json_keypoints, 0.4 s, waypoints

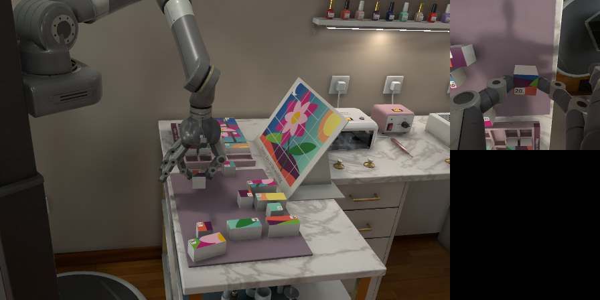R 341 -262 105, 1 -1 -100, -76 65 -1, 32, tips 0 -29 176, 30 103 173, 0 27 178, -30 104 172. Base. Camera -403 -1050 717, 66 61 -44, 70 -71 6
{"arm": {"points": [340.0, -261.0, 225.0, 361.1, -278.9, 105.3, 321.1, -245.0, 104.7], "thumb": [0.0, -28.5, 175.7], "index": [30.3, 103.1, 172.7], "middle": [0.0, 27.2, 177.9], "ring": [-30.3, 103.8, 171.8]}, "base": [0.0, 0.0, 0.000]}

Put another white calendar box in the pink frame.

{"arm": {"points": [385.7, -198.3, 235.5, 403.5, -206.8, 115.7, 369.9, -190.3, 115.4], "thumb": [0.0, -20.6, 172.9], "index": [30.3, 98.3, 174.8], "middle": [0.0, 15.2, 173.8], "ring": [-30.3, 95.8, 175.9]}}
